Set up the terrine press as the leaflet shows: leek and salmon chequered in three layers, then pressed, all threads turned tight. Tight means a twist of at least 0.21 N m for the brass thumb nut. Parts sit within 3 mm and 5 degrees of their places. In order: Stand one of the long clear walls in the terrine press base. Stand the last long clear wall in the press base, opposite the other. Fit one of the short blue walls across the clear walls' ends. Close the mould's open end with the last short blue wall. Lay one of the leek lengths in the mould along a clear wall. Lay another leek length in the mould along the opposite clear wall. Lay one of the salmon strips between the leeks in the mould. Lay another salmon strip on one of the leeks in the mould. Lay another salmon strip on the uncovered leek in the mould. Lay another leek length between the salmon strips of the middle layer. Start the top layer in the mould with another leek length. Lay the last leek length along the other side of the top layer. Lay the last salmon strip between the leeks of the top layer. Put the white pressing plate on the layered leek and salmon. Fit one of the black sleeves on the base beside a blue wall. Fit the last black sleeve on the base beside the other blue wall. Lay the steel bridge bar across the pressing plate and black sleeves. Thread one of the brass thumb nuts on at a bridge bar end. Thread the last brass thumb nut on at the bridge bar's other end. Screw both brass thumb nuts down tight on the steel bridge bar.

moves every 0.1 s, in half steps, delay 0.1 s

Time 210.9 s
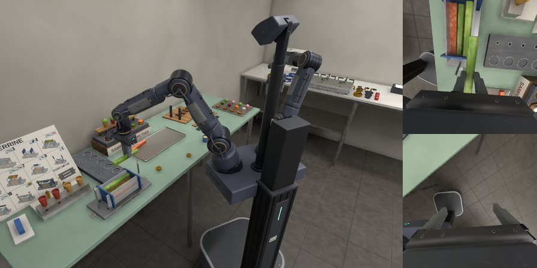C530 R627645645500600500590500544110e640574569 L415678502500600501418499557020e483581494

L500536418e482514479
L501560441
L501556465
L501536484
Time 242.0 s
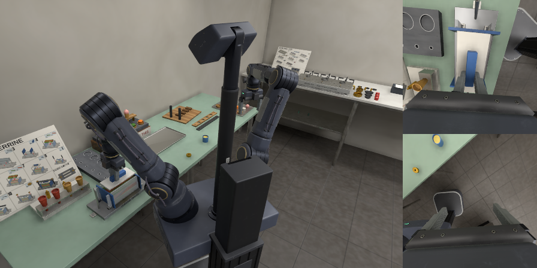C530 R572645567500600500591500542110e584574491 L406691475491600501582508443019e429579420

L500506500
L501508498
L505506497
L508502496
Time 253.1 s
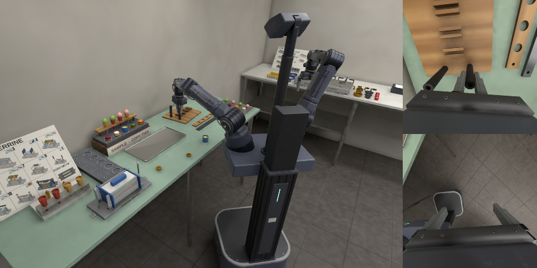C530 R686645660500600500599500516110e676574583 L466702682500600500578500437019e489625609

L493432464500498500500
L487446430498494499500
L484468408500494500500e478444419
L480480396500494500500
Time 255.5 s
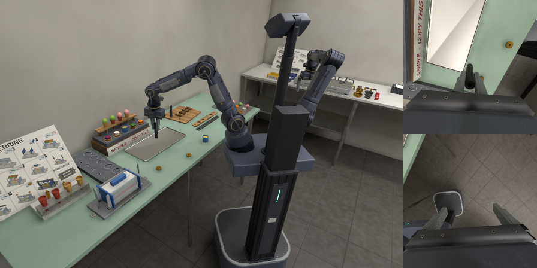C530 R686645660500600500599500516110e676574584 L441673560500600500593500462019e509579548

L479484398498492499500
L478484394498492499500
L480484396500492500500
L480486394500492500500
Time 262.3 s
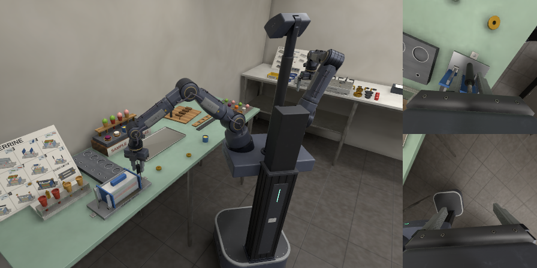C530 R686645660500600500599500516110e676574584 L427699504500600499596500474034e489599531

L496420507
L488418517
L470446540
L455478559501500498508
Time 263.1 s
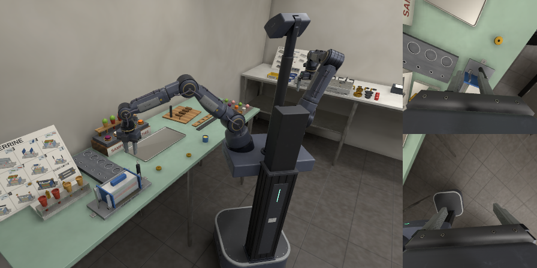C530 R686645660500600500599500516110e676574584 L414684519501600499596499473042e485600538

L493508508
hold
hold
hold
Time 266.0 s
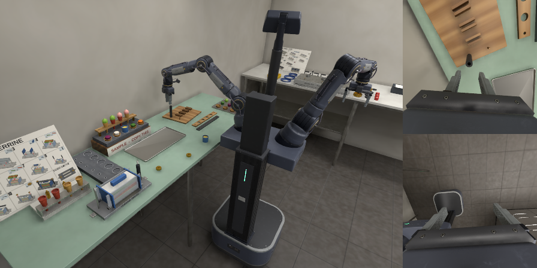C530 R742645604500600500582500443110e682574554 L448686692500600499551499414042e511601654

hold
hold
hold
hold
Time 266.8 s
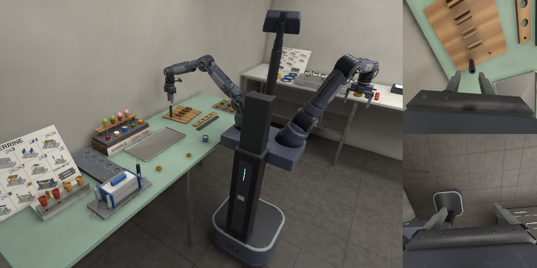C530 R741645602500600500582500442110e681574554 L449686693500600499551500414042e512601655

hold
L502510494
L503522491
L502532488
L501536490502498501500
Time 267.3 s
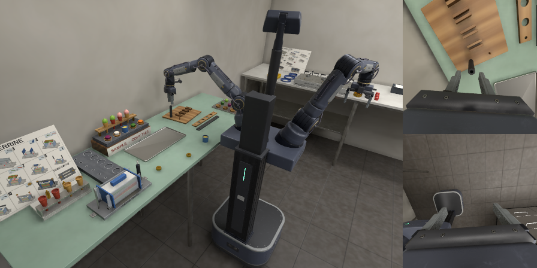C530 R741645602500600500582500442110e681574554 L449689692500600499551500414042e511602655

L503538492
L501538496
L501536498
L501534498
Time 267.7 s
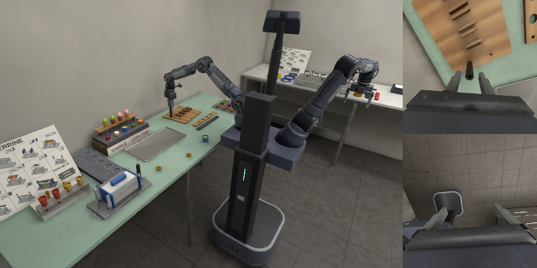C530 R741645602500600500582500442110e681574554 L449698691500600500551500414042e509605656

L503526499
L500516500
L501506498
L501500498
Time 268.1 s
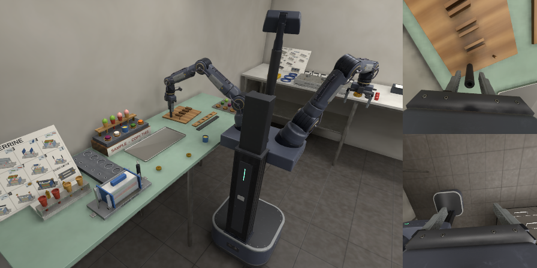C530 R741645602500600500582500442110e681574554 L449703691500600500551500414042e508606656

hold
L501498498500500500460
L501498498500500500460
L501498498500500500460
hold
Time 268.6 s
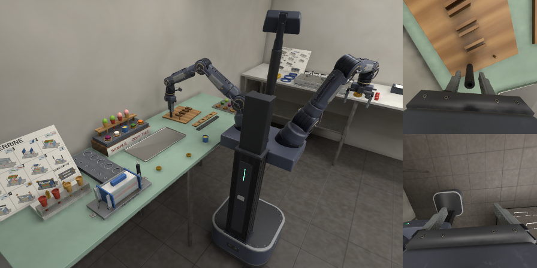C530 R741645602500600500582500442110e681574554 L449703691500600500551500414034e508607656

L501498498500500500473
hold
hold
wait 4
L503486499
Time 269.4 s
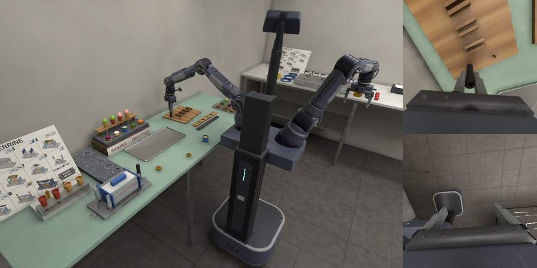C530 R741645602500600500582500442110e681574554 L449703691500600500551500414018e508607656

L503468499
L502442501
L503418503
L513406506500502500500
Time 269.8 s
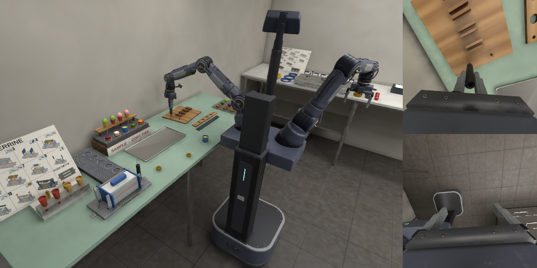C530 R741645602500600500582500442110e681574554 L449692691500600500551500414018e511602655

L517400512
L521402513
L519414513501502498500
L514438509
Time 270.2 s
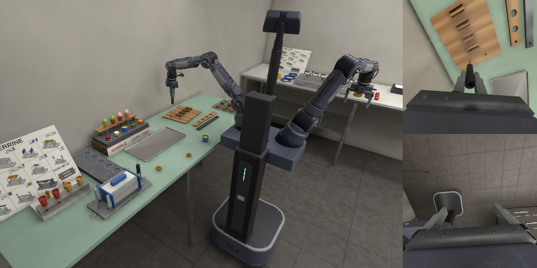C530 R742645602500600500582500442110e681574554 L453671694499600500550500413018e518594654

L509460505
L504482501
hold
hold
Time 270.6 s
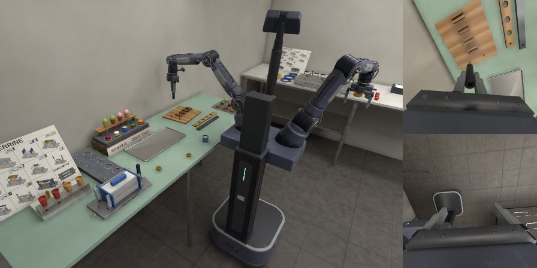C530 R742645602500600500582500442110e681574554 L454666695500600500550500413018e519593654

B499500500
B493499507
B481496521
B467493536
B455490548
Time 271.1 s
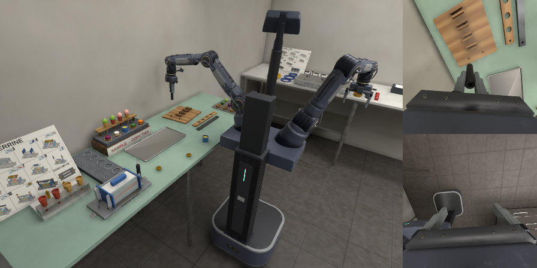C530 R739645604500600500584500446110e679574551 L448666685500600500553500415018e511593641

B447488556
B442486562
B442486564
B445486561
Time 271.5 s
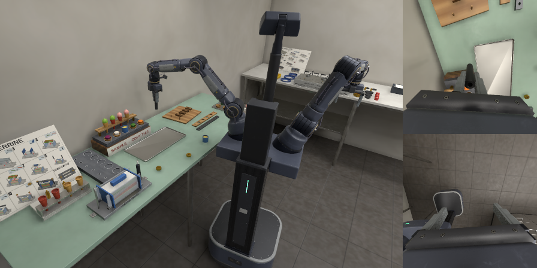C530 R724645604500600500592500461110e675574542 L423666632500600500568500426018e494593600

B451488553
B460491543
B472494531
B485497517
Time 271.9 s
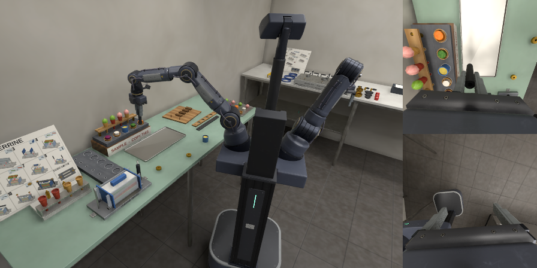C530 R712644602500600500597500476110e674574535 L411666585500600501578500437018e486593568

B492500509
B486503515
B473506529
B460508542
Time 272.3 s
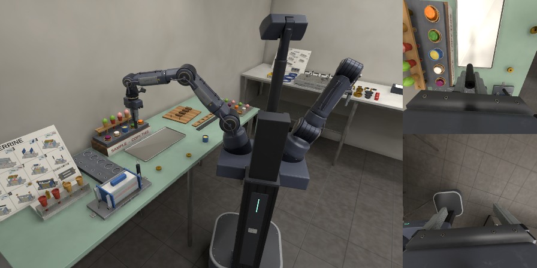C530 R708645604500600499598500481110e671574533 L407666572500600499581500441018e481593555

B451509552
B444509560
B441509563
B442509562
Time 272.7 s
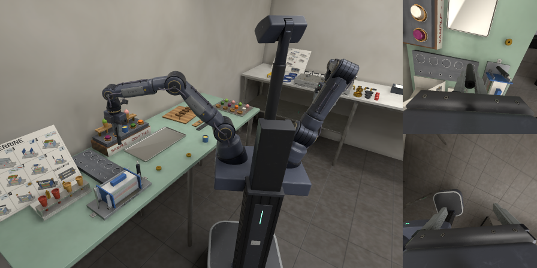C530 R685644599500600500600500497110e661574525 L395666518500600500589500455018e471593513

B446509559
B454508550
B464506539
B477504524
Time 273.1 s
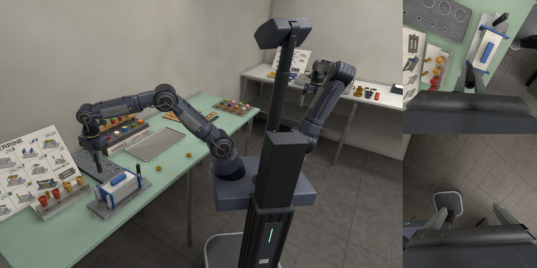C530 R665644592500600500599500514110e654574516 L392666464500600501596500471018e468593476

B490502511
hold
hold
hold
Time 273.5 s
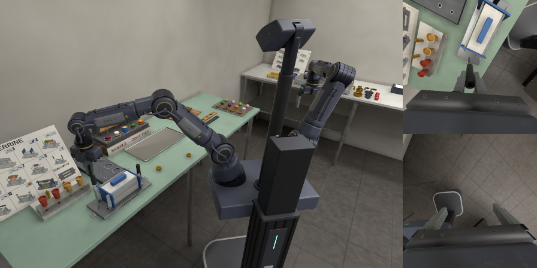C530 R662645592500600500599500517110e653574515 L392666455500600500596500474018e467593471

hold
hold
hold
hold
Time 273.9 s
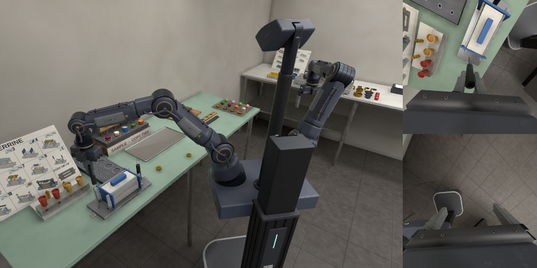C530 R661645592500600500599500517110e653574515 L392666455500600500596500474018e467593471

L503502503
L502506507
L501508509
L502508507
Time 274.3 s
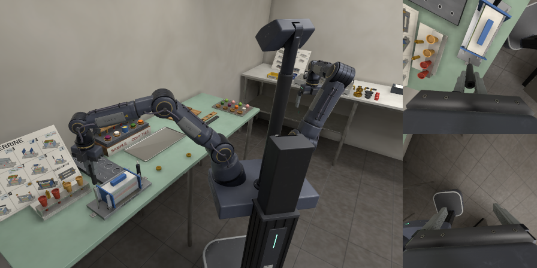C530 R661645592500600500599500517110e653574515 L392667457500600500596500474018e467593472

L503504505
hold
hold
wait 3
L503498497
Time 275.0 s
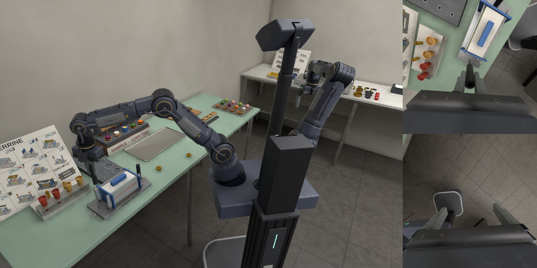C530 R661645592500600500599500517110e653574515 L392668457500600500596500474018e467593472

L504498495
hold
L501498498
hold
hold
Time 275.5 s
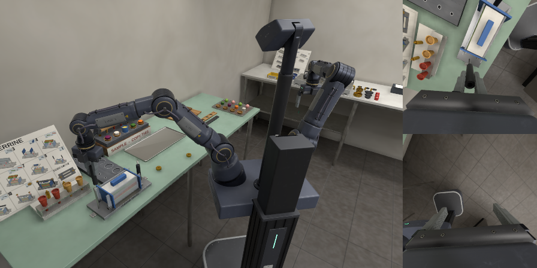C530 R661645592500600500599500517110e653574515 L392668457500600500596500474018e467593472

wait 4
L500500494
L498504487
L497506484498500499500
L496506486
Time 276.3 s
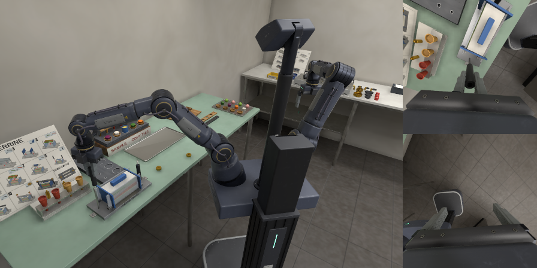C530 R661645592500600500599500517110e653574515 L392669455500600500596500474018e466594471

L499506491
L501506496
L503506499499500502500
L503506499
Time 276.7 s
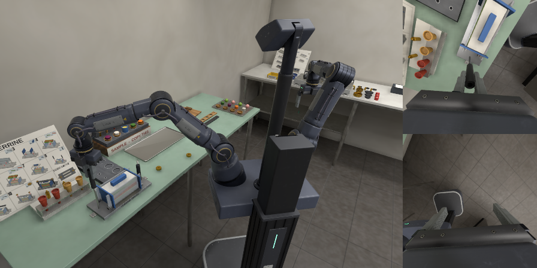C530 R661645592500600500599500517110e653574515 L391671454500600499596500474018e466595471

L503504499
L502506501
hold
hold
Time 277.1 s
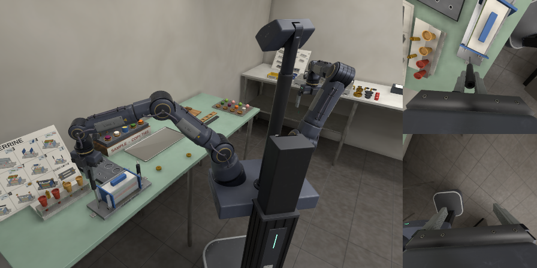C530 R661645592500600500599500517110e653574515 L391672454500600499596500474018e466595471

hold
L503512499
L503530499
L503554499
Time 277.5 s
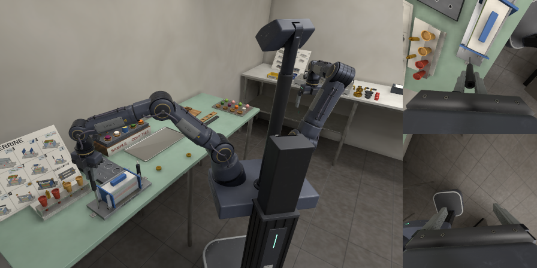C530 R662645592500600500599500517110e653574515 L391676454500600499596500474018e465596470

L501572498
L501584498
L502582501
L502570501
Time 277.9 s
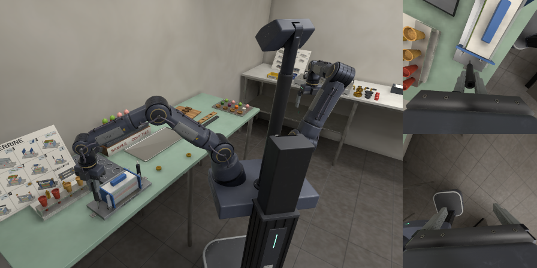C530 R661645592500600500599500517110e653574515 L391693454500600499596500474018e461601469

L503556499
L503532499
L503516499
hold
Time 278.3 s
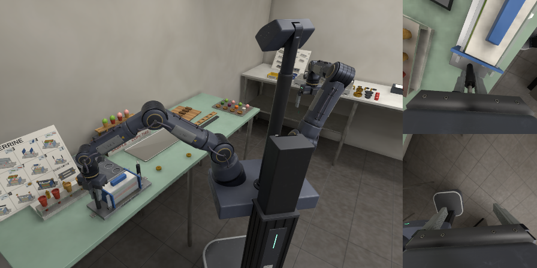C530 R661645592500600500599500517110e653574515 L391702454500600499596500474018e458605469

hold
L503500499500500500515
hold
hold
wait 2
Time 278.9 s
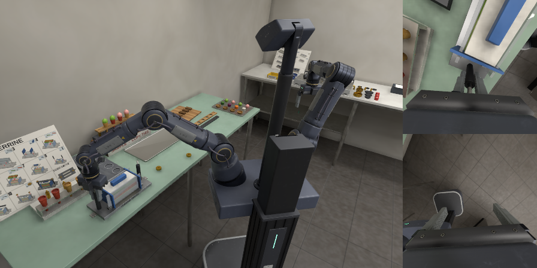C530 R661645592500600500599500517110e653574515 L391702454500600499596500474033e458605469

hold
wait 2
L501484498
L501468498
L502442501
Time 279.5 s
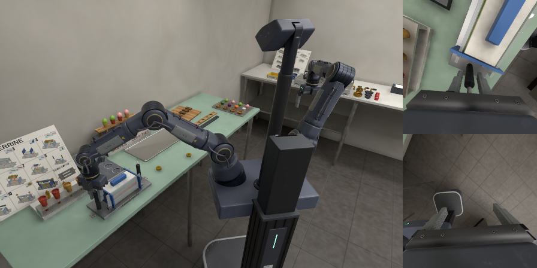C530 R661645592500600500599500517110e653574515 L391700454500600499596500474033e459604469

L505422504
L516416516
L528424535
L546454558501502498500
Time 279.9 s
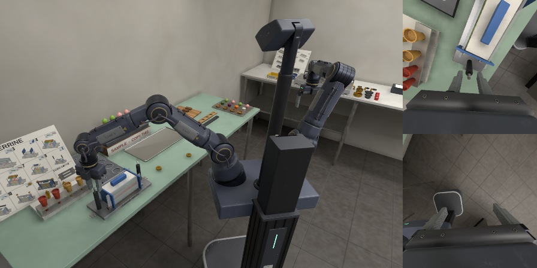C530 R661645592500600500599500517110e653574515 L393684456499600499596500474033e466594472

L558482574501502498514
L564496580500502500500
L563498582500504500500
L565498583
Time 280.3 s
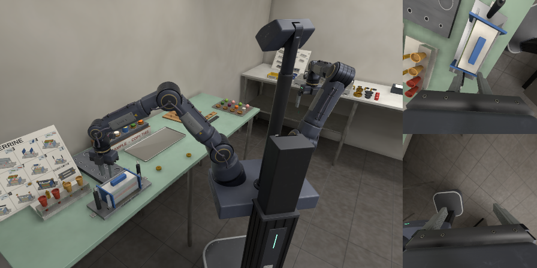C530 R661645592500600500599500517110e653574515 L406680473499600499596500472046e476584478

L564498580503502499500
L564498580502502501500
L564500580500504500500
L564500580
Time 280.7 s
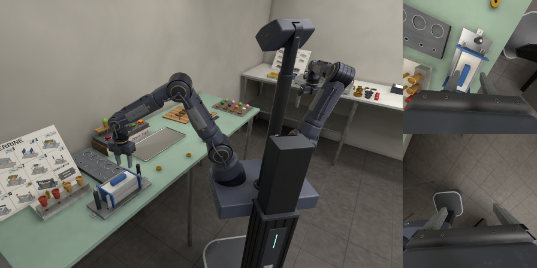C530 R662645592500600500599500517110e653574515 L420680491499600499595501470047e486578481

L562502580501502498500
L562512580
L560524579503502499500
L559538575503504499500
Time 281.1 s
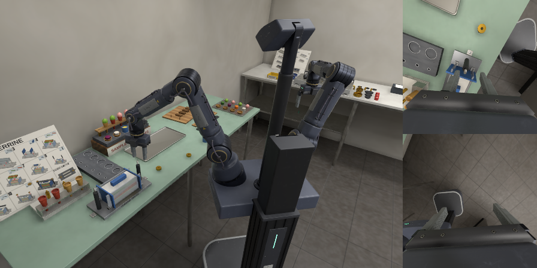C530 R662645592500600500599500517110e653574515 L433683508500600499595500469047e490576483

L555548569
L555554569500502500500
L553552568500502500500
L551550563e459524522
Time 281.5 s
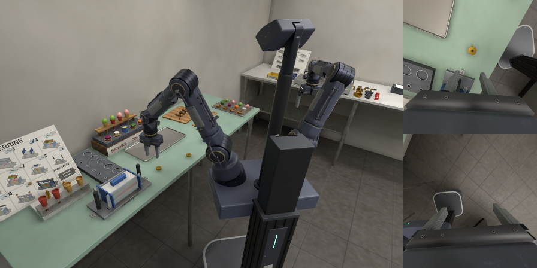C530 R662645592500600500599500517110e653574515 L445693524500600499594500467047e483580487

L545546555502502501500
L534534539
L520518523
L509508509
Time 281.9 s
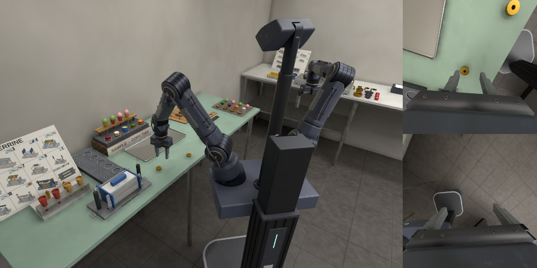C530 R662645592500600500599500517110e653574515 L454702535499600500594500466047e477584491

hold
L501500498
hold
hold
hold
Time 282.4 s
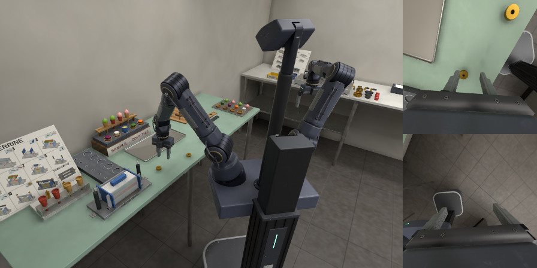C530 R662645592500600500599500517110e653574515 L454703536500600500594500466047e477584492

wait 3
B502499499
B508496497
B517492493
L501500503 B526488490
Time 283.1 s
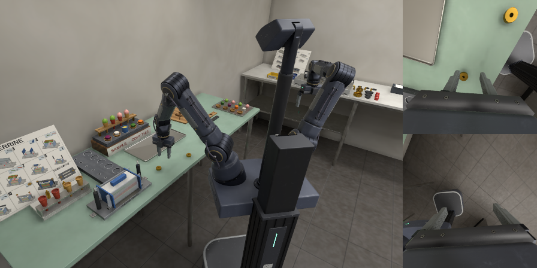C530 R664644594500600500599500516110e654574518 L456703541500600500594500465047e478584496

B534484486
B541481483
B547478480
B553474478
